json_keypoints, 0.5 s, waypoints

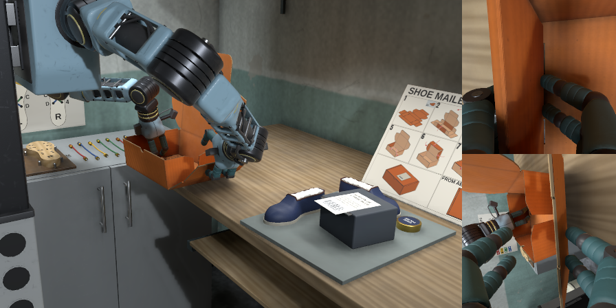R 356 -188 986, 17 90 -41, -8 -40 -91, 56, tips 19 -36 131, 19 36 131, -19 38 131, -19 -36 131. L 370 175 890, 24 23 -94, 2 -97 -23, 6, tips 18 8 128, 19 -14 130, -19 -11 129, -19 10 126. Base. Camera -276 -1204 1376, 53 79 -31, 83 -55 1
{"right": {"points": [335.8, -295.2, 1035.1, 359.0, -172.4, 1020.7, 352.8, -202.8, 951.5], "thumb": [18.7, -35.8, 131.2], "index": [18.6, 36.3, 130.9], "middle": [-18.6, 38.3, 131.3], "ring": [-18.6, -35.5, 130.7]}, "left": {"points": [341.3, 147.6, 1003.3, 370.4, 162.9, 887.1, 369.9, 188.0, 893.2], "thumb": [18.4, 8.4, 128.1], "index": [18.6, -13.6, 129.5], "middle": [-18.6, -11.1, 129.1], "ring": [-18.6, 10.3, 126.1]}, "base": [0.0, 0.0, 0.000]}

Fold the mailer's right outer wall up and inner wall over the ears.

{"right": {"points": [348.6, -245.8, 1038.8, 354.2, -126.7, 1079.2, 353.9, -125.1, 1003.6], "thumb": [18.7, -35.9, 131.2], "index": [18.6, 36.1, 130.9], "middle": [-18.6, 33.1, 130.2], "ring": [-18.6, -34.9, 130.6]}, "left": {"points": [340.9, 147.7, 996.5, 369.8, 166.4, 881.1, 369.5, 185.8, 886.0], "thumb": [18.1, 7.6, 128.1], "index": [18.6, -4.1, 126.0], "middle": [-18.6, -4.3, 126.7], "ring": [-18.6, 10.7, 127.6]}}
